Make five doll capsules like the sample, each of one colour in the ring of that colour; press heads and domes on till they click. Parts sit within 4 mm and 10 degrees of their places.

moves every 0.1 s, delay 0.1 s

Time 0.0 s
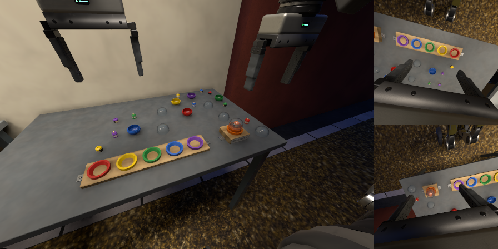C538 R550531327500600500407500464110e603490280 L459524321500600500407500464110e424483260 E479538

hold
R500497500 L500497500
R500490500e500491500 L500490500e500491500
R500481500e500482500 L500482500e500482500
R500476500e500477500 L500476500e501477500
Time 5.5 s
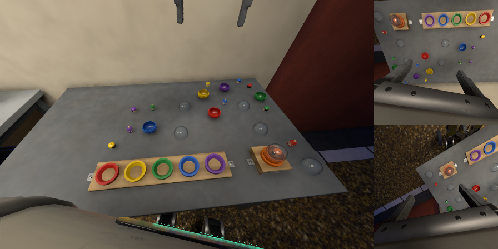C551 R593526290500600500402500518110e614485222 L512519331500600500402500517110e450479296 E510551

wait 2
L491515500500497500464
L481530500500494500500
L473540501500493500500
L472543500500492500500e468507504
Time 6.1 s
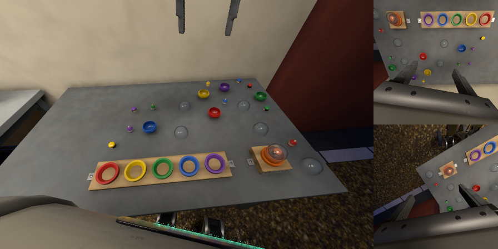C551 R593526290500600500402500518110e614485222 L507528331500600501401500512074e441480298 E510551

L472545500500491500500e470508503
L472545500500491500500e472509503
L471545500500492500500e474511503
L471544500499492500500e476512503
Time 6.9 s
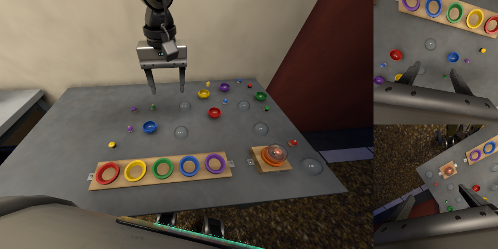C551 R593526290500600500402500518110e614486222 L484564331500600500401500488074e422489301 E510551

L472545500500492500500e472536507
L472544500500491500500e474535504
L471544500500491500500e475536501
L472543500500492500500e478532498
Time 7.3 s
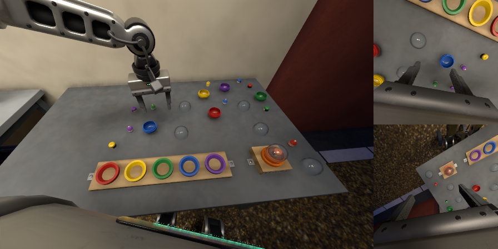C551 R593526290500600500402500518110e614486222 L472583331500600500403500476074e410504303 E510551

L477535500500493500500e483527497
L484525500500495501500e488521498
L492513500e493513499
hold
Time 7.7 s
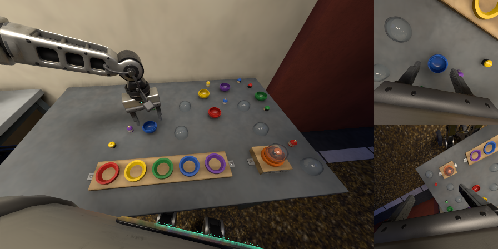C551 R593526290500600500402500518110e614485222 L462599331500600499406500466074e402517302 E510551

hold
hold
hold
L499513500
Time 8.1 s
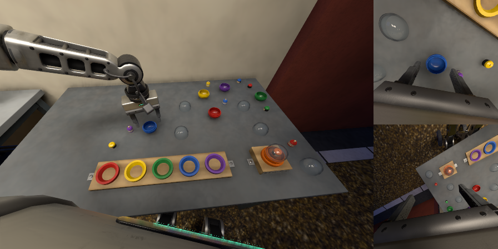C551 R593526290500600500402500518110e614486222 L462599331500600500406500466074e402517302 E510551

L499524500
L499522500
L500511501
L500504500
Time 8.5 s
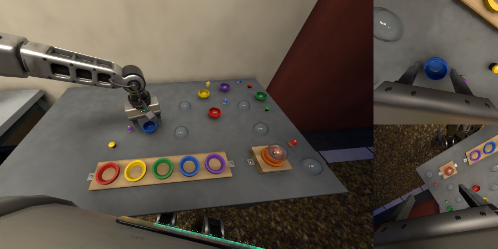C551 R593526290500600500402500518110e614486222 L462606331500600499406499466074e403520304 E510551

hold
hold
L500500500500500500480
hold
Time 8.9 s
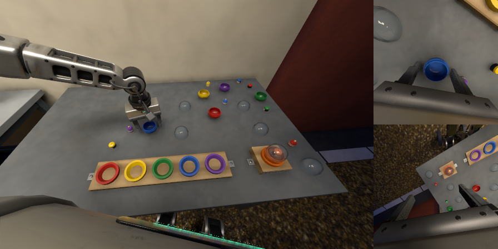C551 R593526290500600500402500518110e614486222 L461607331500600500406499466072e403521304 E510551

hold
hold
L500500500500500500495
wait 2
L502484498500499500500
L506470493500497500500
L516468484500492500500e503482498
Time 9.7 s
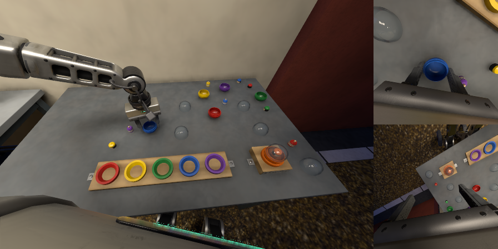C551 R593526290500600500402500518110e614486222 L462605331500600500406499466058e403520303 E510551

L526476474500488500500e510482503
L532485468500486500500
L534492466500484500500
L534497465500484500500
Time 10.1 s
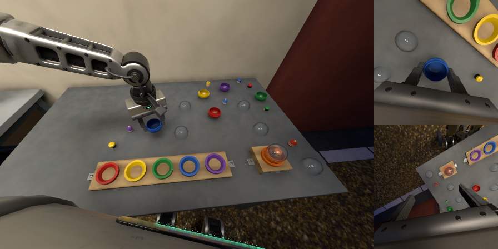C551 R593526290500600500402500518110e614485222 L471594322500600500412500452058e406513304 E510551

L535500465500484499500
L535502464499484499500e537493514
L535502465499483499500
L535502465500483500500
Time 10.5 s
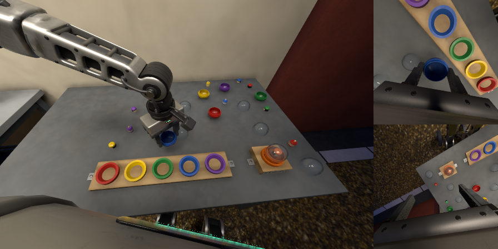C551 R593526290500600500402500518110e614485222 L486594307500600500426500433058e420510311 E510551

L533504466500484500500
L527506473500487500500
L519507481500491499500
L509505491500495499500
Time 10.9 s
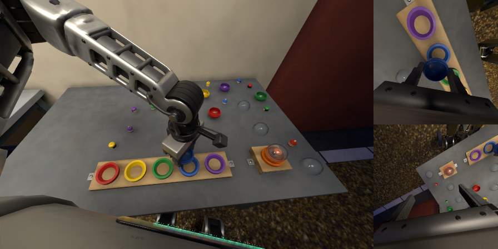C551 R593526290500600500402500518110e614485222 L500596292499600500444500417058e441510315 E510551

L503502497
hold
hold
L500510500
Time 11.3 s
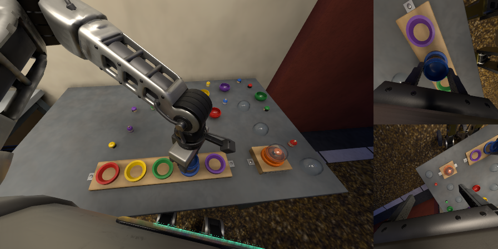C551 R593526290500600500402500518110e614485222 L502597290500600500446500416058e442510315 E510551

L500519500
L500518500
L500511500
L499505500
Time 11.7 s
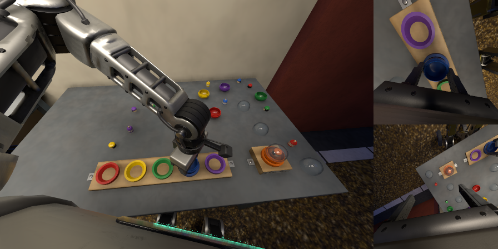C551 R593526290500600500402500518110e614486222 L502603290500600500446500416058e444514316 E510551

hold
L500500500
hold
L500500500500500500512
Le502497499
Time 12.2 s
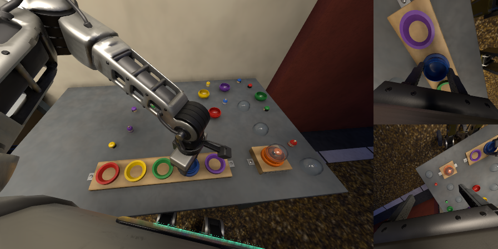C551 R593526290500600500402500518110e614486222 L502604290500600500446500416058e444515317 E510551

L500500500
hold
hold
hold
L503483505500498500500
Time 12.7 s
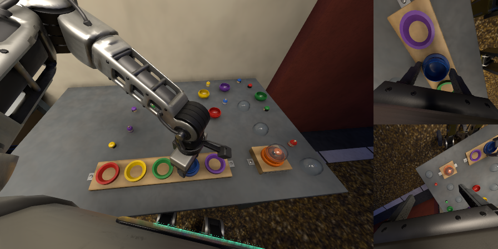C551 R593526290500600500402500518110e614486222 L502604290500600500446500416070e444514316 E510551

L506467513500496500500
L514470528500490500500
L520483542500485500504
L524495550499482500500
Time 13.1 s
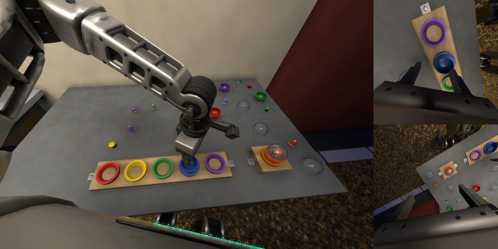C551 R593526290500600500402500518110e614486222 L507593301500600500458500409074e442510315 E510551

L525503552500481500500
L525507552500481500500e522511503
L525508552501482500500
L525508552501482500500
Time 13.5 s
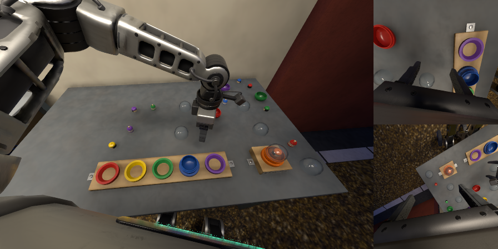C551 R593526290500600500402500518110e614486222 L517594321500600499481499402074e448513316 E510551

L525508551501481500500
L525508551501482500500
L524508549501483500500
L520507541501485500500
